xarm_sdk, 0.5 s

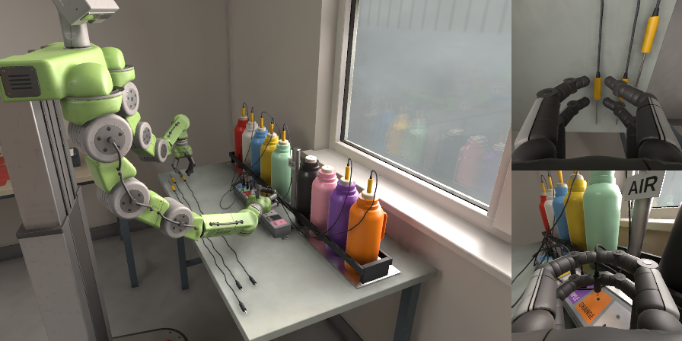R 599 222 109, 55 84 -2, 84 -55 0, 0, tips 19 -6 130, 18 5 130, -18 10 129, -18 -10 129. L 292 673 44, -1 0 -100, -98 -19 1, 21, tips 19 18 147, 18 -18 146, -18 -19 146, -18 18 146. Base. Camera 234 -1089 791, 22 89 -39, 97 -24 -1
right.set_servo_cartesian([598.8, 222.4, 109.1, -173.3, -89.0, 50.0])
right.set_gripper_position(0)
right.move_thumb(18.5, -5.8, 130.0)
right.move_index(18.4, 5.3, 130.1)
right.move_middle(-18.4, 10.2, 128.6)
right.move_ring(-18.4, -10.2, 128.6)
left.set_servo_cartesian([291.8, 673.5, 44.3, 179.6, -0.1, -78.9])
left.set_gripper_position(139)
left.move_thumb(18.7, 18.4, 146.7)
left.move_index(18.4, -18.3, 146.4)
left.move_middle(-18.4, -18.7, 146.3)
left.move_ring(-18.4, 17.8, 146.4)
base.move(0.0, 0.0, 0.0)

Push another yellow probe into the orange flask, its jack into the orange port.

right.set_servo_cartesian([599.2, 220.7, 94.0, -167.5, -88.4, 44.2])
right.move_thumb(18.8, 14.3, 112.5)
right.move_index(18.4, -25.3, 102.1)
right.move_middle(-18.4, -19.7, 104.5)
right.move_ring(-18.4, 19.2, 104.9)
left.set_servo_cartesian([291.8, 673.4, 44.4, 179.7, -0.1, -78.9])
left.set_gripper_position(140)
left.move_thumb(18.8, 19.0, 146.7)
left.move_index(18.4, -19.1, 146.5)
left.move_middle(-18.4, -18.8, 146.2)
base.move(0.0, -0.1, 0.0)
